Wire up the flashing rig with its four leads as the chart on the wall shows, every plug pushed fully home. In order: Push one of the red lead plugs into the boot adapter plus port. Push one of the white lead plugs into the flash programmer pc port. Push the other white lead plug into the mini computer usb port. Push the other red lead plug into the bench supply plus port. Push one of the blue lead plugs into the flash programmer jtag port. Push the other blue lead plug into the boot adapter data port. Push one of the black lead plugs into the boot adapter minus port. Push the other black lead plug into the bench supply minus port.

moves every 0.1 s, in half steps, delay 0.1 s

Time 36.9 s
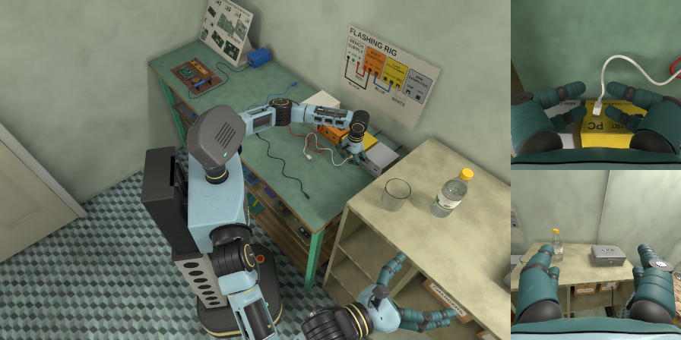C552 R568671301592507539540482410112t519434631i519566631m481566631r481434631e490738276 L578777469497600498440500580024t519520609i519480609m481480609r481520609e506724491

hold
hold
L496488499
L494476498e501486504
L491460495
L489448494
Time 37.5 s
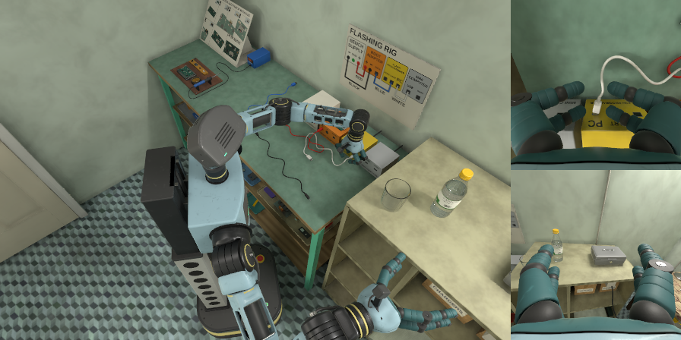C552 R568671301592507539540482410112t519434631i519566631m481566631r481434631e490738276 L577776469497600498440500580026t519521609i519479609m481479609r481521609e505724492

L487448493
L489456496
L492472497
hold
hold
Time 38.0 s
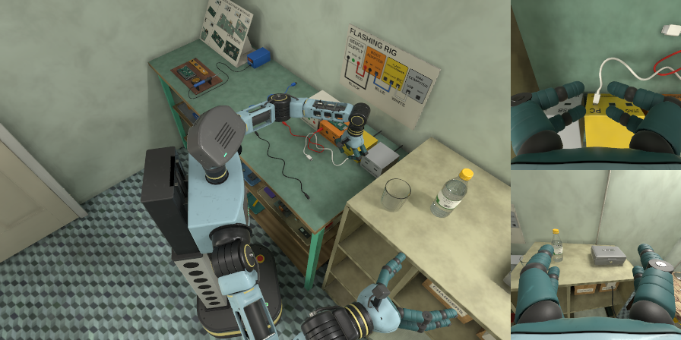C552 R568671301592507539540482410112t519434631i519566631m481566631r481434631e490738276 L576767468497600498440500580026t519521609i519479609m481479609r481521609e505720494

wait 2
Lm500500501r500500501
Lt500505507i500495507m500495507r500505507
Lt500518518i500481518m500481518r500519518
Lt500533521i500465521m500465521r500534521
Lt500536513i500465515m500465515r500535515
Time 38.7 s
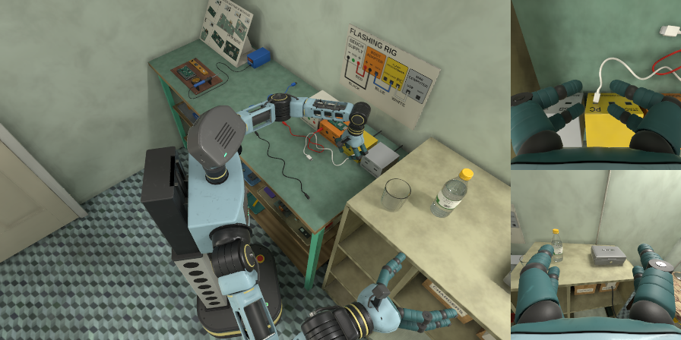C552 R568671301592507539540482410112t519434631i519566631m481566631r481434631e490738276 L576766468497600498440500580039t519528618i519473617m481473617r481527617e505720494

Lt500524505i500472506m500472506r500528506
Lm500485500
Lt500505499
Lt500503499
hold
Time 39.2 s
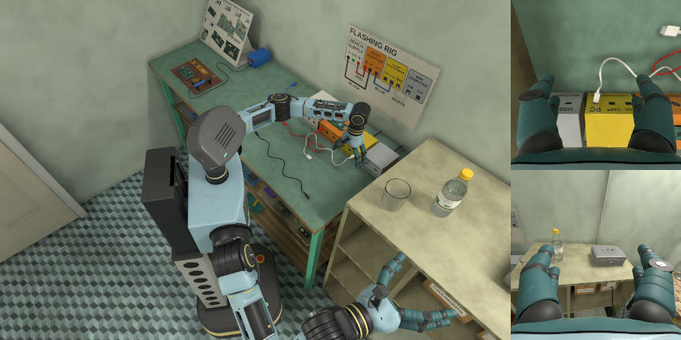C552 R568671301592507539540482410112t519434631i519566631m481566631r481434631e490738276 L576766468497600498440500580112t519565631i519434631m481435631r481566632e505720494

L494498498
L491498497t500494500i500506499m500506500r500494499
L489500494t500487500i500512499m500512500r500488499
L491502497t500488500m500512500
L497508501501500498500t500488500i500511500m500511500r500489500
L506516506501500496500t500488500i500512500m500511500r500488500
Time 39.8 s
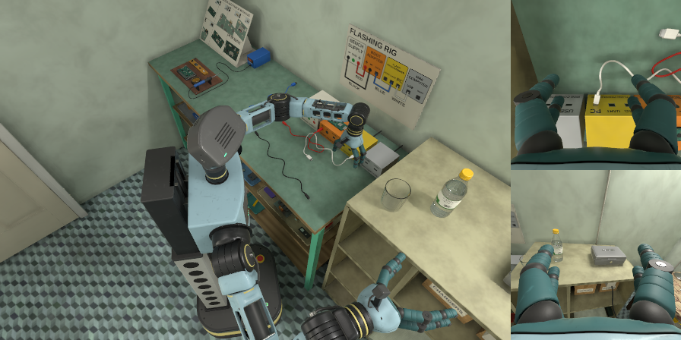C552 R568671301592507539540482410112t519434631i519566631m481566631r481434631e490738276 L575766467497600498440500580095t519555631i519444631m481444631r481557631e505720494

L511522510t500488500i500513500m500512500r500488500
L513524511501500496500t500488500i500512500m500511500r500488500
L512522513501500496500t500488500i500512500m500511500r500488500
L509518510501500496500t500488500i500512500m500512500r500488500
L506510506t500488500i500512500m500512500r500488500
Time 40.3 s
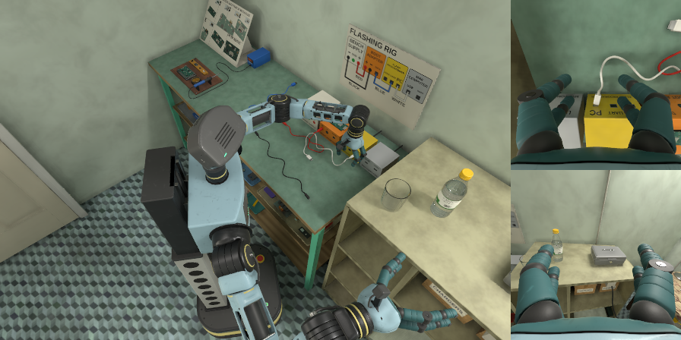C552 R568671301592507539540482410112t519434631i519566631m481566631r481434631e490738276 L577770468499600499440500580060t519536631i519460631m481460631r481540631e505722493

Lt500495500i500512500m500512500r500488500
Lt500495500i500505500m500505500r500493500
Lt500496500i500505500m500506500r500495500
L497500501t500497499i500504499m500505499r500496499
Lt500491497i500515496m500515496r500486496
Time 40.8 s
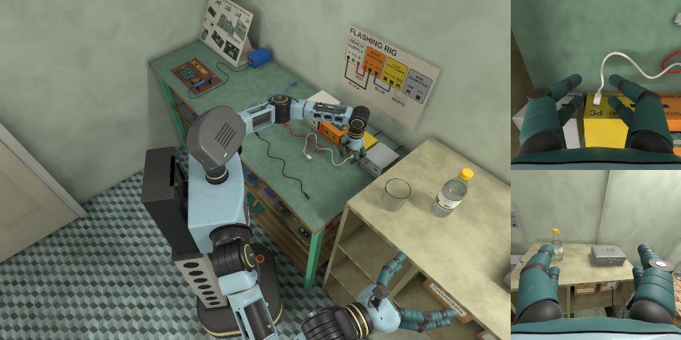C552 R568671301592507539540482410112t519434631i519566631m481566631r481434631e490738276 L578772469500600499440500580035t519525631i519473631m481473631r481526631e505722493

L497502501t500499500i500502500m500502500r500498500
L499506504t500497500i500504499m500505499r500495499
L499512504503500499500t500501501i500499501m500499501r500501501
L499518504t500496500i500506499m500506499r500494499
L497520503t500499500i500501500m500501500r500499500
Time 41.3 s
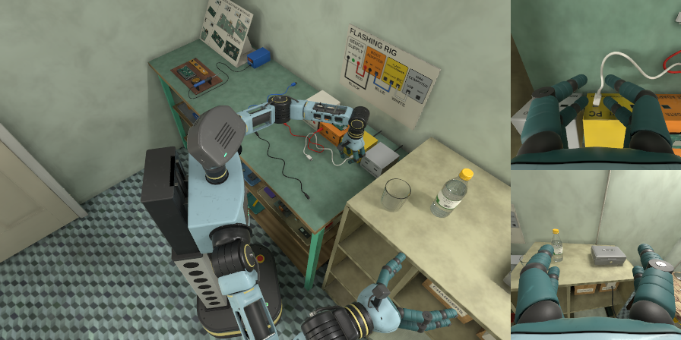C552 R568671301592507539540482410112t519434631i519566631m481566631r481434631e490738276 L578773469500600499440500580023t519520630i519481630m481481630r481519630e505722493

L497518503t500501501i500498501m500497501r500502501
L497514503m500496501
hold
Lt500501500
hold
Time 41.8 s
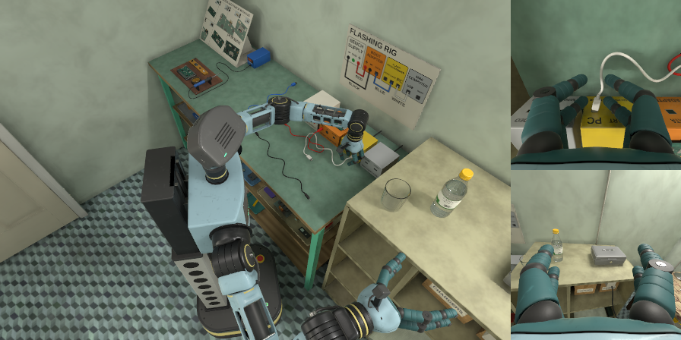C552 R568671301592507539540482410112t519434631i519566631m481566631r481434631e490738276 L578776470500600500440500580023t519520631i519480631m481480631r481520631e505724493

Lt500494499i500504500m500504500r500496500
Lt500495500
Lt500495500i500504500m500504500r500496500
Lt500496500i500504500m500504500r500496500
Lt500495500i500504500m500504500r500496500
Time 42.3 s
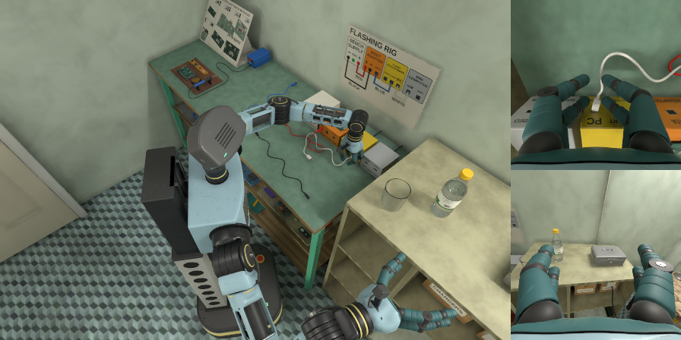C552 R568671301592507539540482410112t519434631i519566631m481566631r481434631e490738276 L578776470500600500440500580015t519515631i519484631m481484631r481516631e505724493

Lt500495500i500504500m500504500r500495500
Lt500495500i500504500m500504500r500498500
Lt500495500i500504500m500504500r500501500
Lt500495500i500504500m500499500
Lt500495500i500504500m500499500
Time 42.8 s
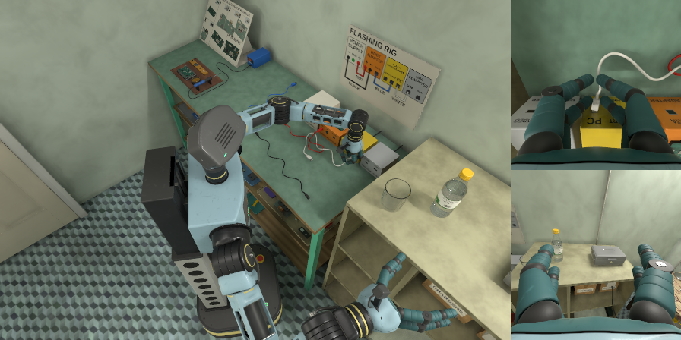C552 R568671301592507539540482410112t519434631i519566631m481566631r481434631e490738276 L578776470500600500440500580001t519507631i519490631m481488631r481515631e505724493

L499498502t500495500i500504500
Lt500495500i500505500
L502496501i500506500
L502496501t500496499i500507499
L502496501i500508499
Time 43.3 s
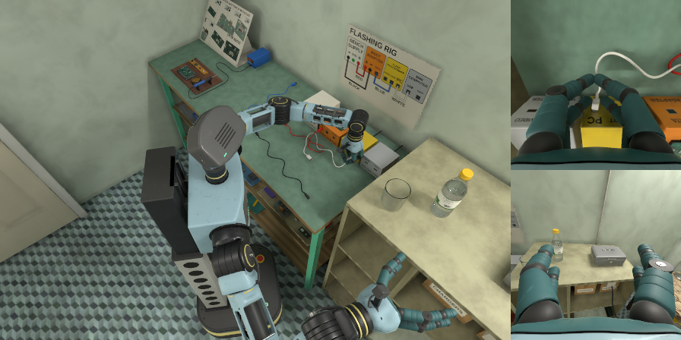C552 R568671301592507539540482410112t519434631i519566631m481566631r481434631e490738276 L578776470500600500440500580000t519504633i519491633m481487631r481515631e505724493

Lt500493497i500508496m500505498r500495498
Lt500490495i500513493m500510496r500490496
Lt500487493i500517490m500514494r500485494
Lt500487493i500518490m500514494r500485494
hold
